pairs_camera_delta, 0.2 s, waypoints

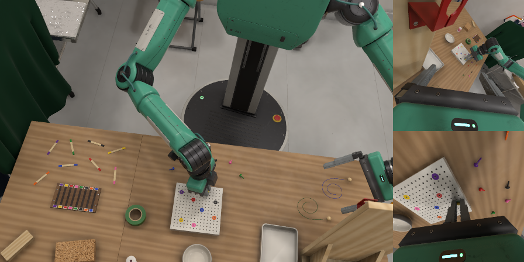R 30 186 1193, 17 58 80, 37 -78 50, 9. L 356 143 953, -84 33 44, -37 -93 1, 110. Camera 1156, 6 -50 -87

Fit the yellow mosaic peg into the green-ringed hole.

R: position x=+2 y=+2 z=+1 rotation rx=+4.0 ry=-8.1 rz=+4.3 grip=-1 | L: position x=+0 y=+0 z=+0 rotation rx=-0.1 ry=+0.0 rz=+0.0
